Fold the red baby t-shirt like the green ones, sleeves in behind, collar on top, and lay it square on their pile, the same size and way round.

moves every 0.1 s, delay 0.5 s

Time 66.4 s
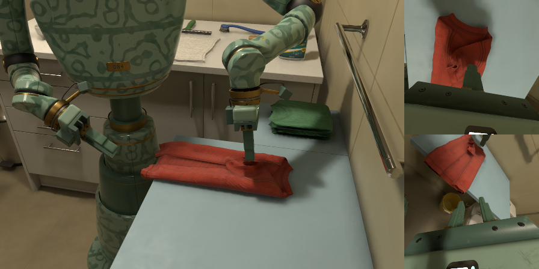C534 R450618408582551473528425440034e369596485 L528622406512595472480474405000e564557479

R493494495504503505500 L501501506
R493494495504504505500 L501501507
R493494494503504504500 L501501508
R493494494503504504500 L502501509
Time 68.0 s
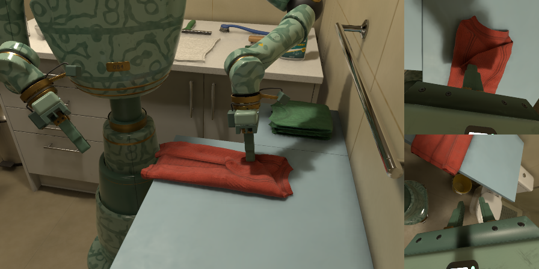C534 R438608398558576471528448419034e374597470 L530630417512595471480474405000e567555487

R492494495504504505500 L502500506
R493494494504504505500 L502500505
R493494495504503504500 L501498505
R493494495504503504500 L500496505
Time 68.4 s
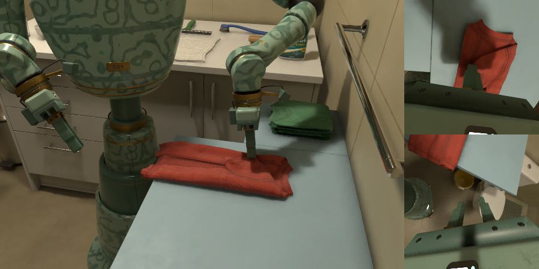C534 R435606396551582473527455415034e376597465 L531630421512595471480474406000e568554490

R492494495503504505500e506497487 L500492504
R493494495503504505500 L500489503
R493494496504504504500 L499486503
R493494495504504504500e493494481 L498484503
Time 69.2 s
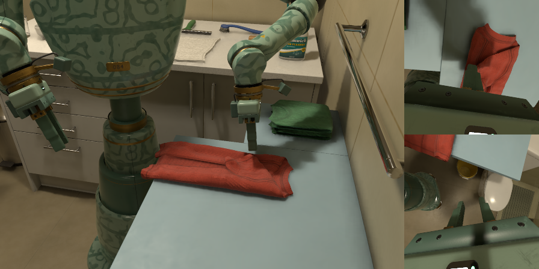C534 R429601392538590477523467408034e379595455 L532627425512595471480474406000e570551493

hold
hold
L498498500501503500534
L497496499501506499500
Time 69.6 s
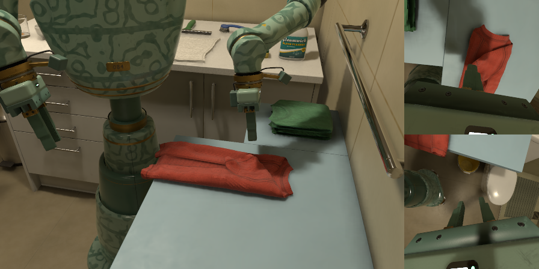C534 R426599390531593480520473406034e375592447 L531620426512595471480474406000e571548493

L496495498501507499500
L496495498501507499500
L495495498502507499500
L495494499502507499500
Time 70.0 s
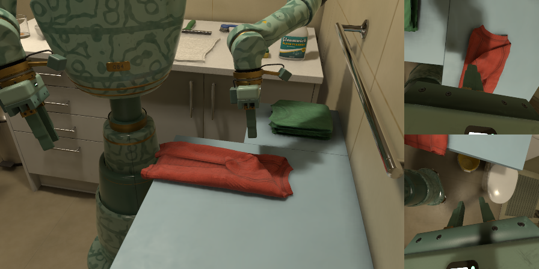C534 R426599389530593481519474405034e375591446 L531619426512595472480474406000e571547493

L496494498502508499500
L496494498502509498500
L495494498502509498500
L494493498502509498500
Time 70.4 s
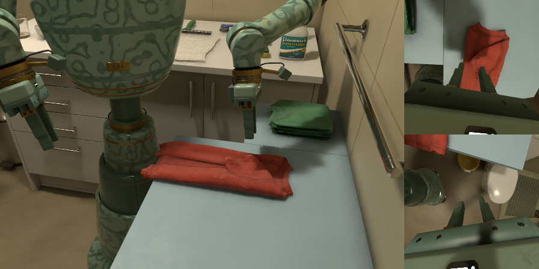C534 R426599389530593481519474405034e375591446 L530617425511595472471476407034e571547492

L494493498502510499500
L494493498502511498500
L494493497502511498500
L493492497503512498500
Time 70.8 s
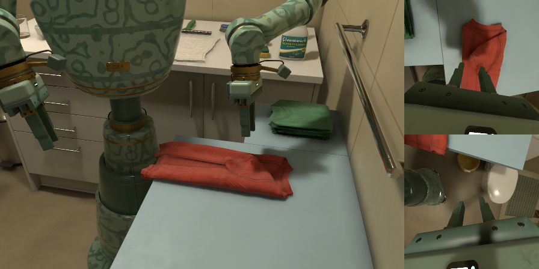C534 R426599389530593481519474405034e375591446 L528615424509596474458480411034e571547490

L492492497503513498500
L492491497503514498500
L492492497503514498500
L492492496503515497500
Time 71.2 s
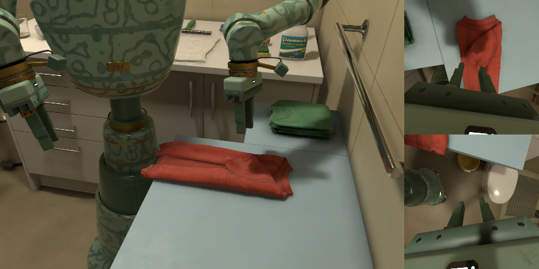C534 R426599389530593481519474405034e375591446 L526612423508597475447483417034e571547488

L492492496504516497500
L491491496504516497500
L491491495504517497500
L491492495504518497500
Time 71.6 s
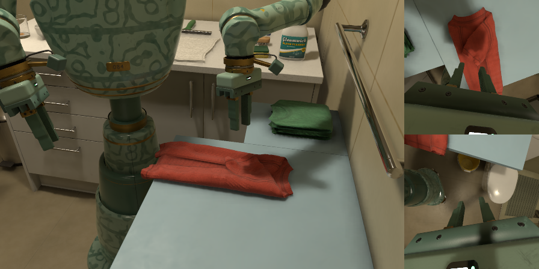C534 R426599389530593481519474405034e375591446 L523609422506597478432488428034e570547484

L490493495504518497500
L490494495504518497500
L490495495504519497500
L490496495504519497500
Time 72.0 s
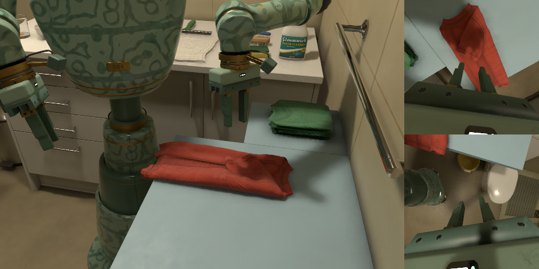C534 R426599389530593481519474405034e375591446 L519606420506598482417495444034e569548479

L490497495502519498500
L490497494500520499500
L489497493498520500500
L489497493497520500500
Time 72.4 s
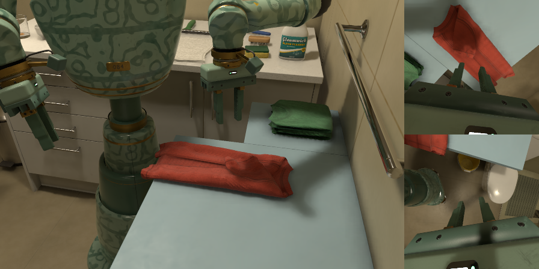C534 R426599389530593481519474405034e375591446 L515602418506599487404502471034e565548471

L489498493497520500500
L489498493497520500500
L489498493497519501500
L490497493497519500500
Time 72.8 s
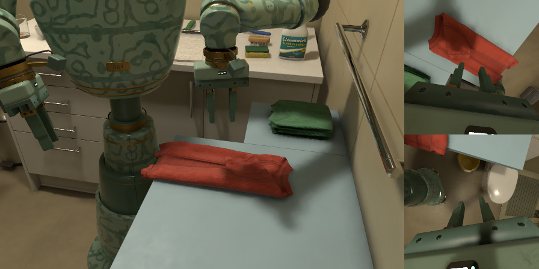C534 R426599389530593481519474405034e375591446 L511601415505599488400505496034e564549468

L490498493498519500500
L490498493498518500500
L490498494497518501500
L490498494497517501500
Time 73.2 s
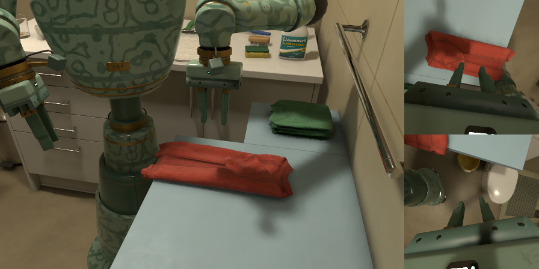C534 R426599389530593481519474405034e375591446 L506600412500599483404505529034e562551466

L491499495498516500500
L491499495498516500500
L492498494498515500500
L492498495498514500500
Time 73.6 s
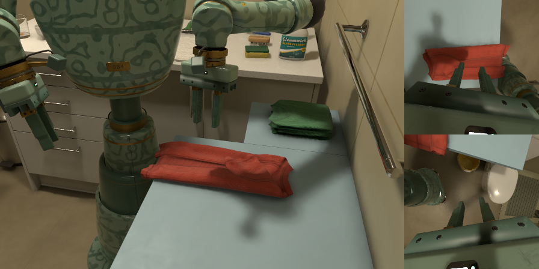C534 R426599389530593481519474405034e375591446 L501600409495598481416506553034e560552465

L493499495498513501500
L493499496498513501500
L493499496498512500500
L493499496498512500500
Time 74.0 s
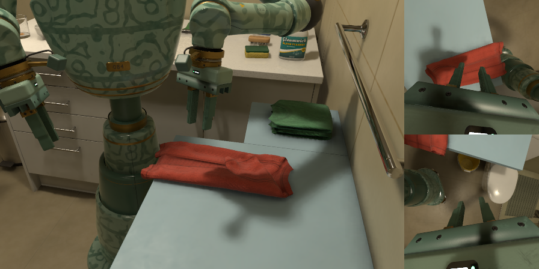C534 R426599389530593481519474405034e375591446 L498599407490597480429507570034e559553463

L494499496498511500500
L495499497498510500500
L495499497499509500500
L495499497499509500500
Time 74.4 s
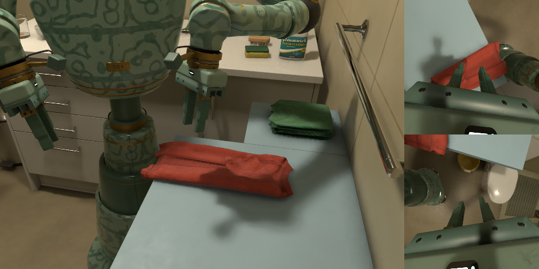C534 R426599389530593481519474405034e375591446 L495599404485597480444509582034e558554462

L495499497499508500500
L496500498499508501500
L496500498499507501500
L496500498499507500500
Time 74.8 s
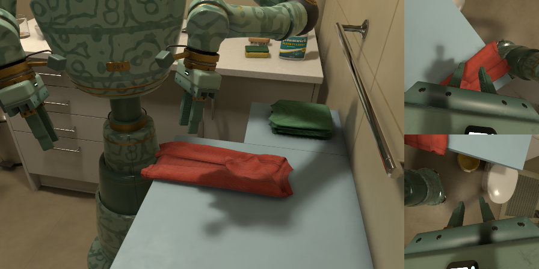C534 R426599389530593481519474405034e375591446 L493599403482596480458511590034e556555461

L496499498498507500500
L497499498499506500500
L498499499499504500500
hold
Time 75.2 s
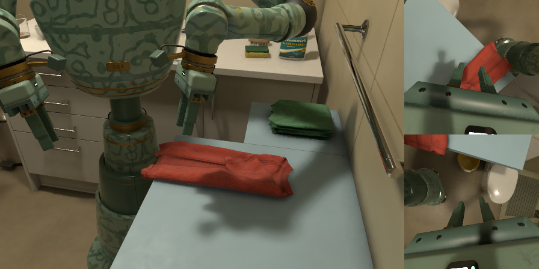C534 R426599389530593481519474405034e375591446 L490599401479596481471512595034e555555460

L500500501500500500500
hold
hold
B501498504
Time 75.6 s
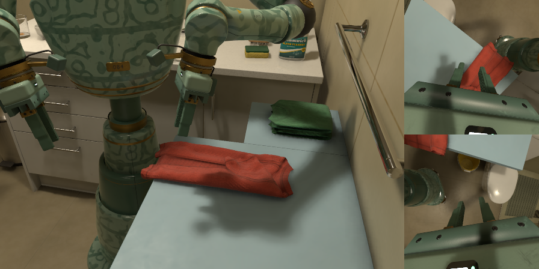C534 R426599389530593481519474405034e375591446 L489599400477596482480513597034e554556459

B502496512
B504492522
B506489531
B508486539
B510483547
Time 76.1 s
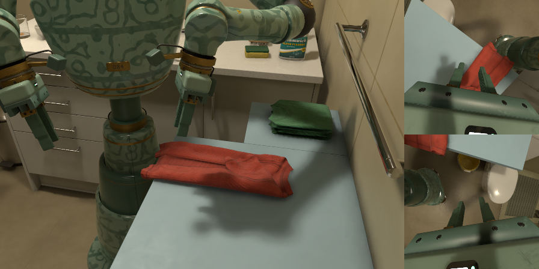C534 R426599389530593481519474405034e375591446 L489599400477596482480514597034e554556459

B511480554
B513478561
B514476567
B515474573
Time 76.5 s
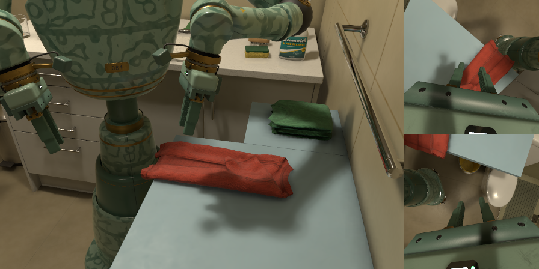C534 R431599386531593483526474407034e375591440 L493599402478596480473514595034e554556463

B516472577
B518471581
B518471583
B518470585
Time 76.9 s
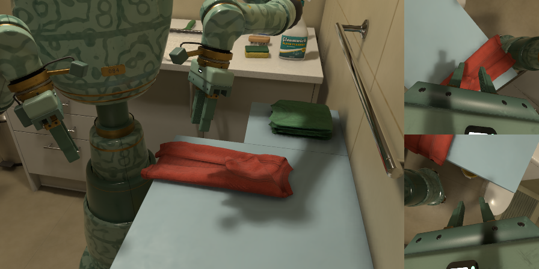C534 R443599379534593489543474413034e379591420 L501599406483596476456514589034e549556479

B518470585
B519470585
B518470584
B517471581
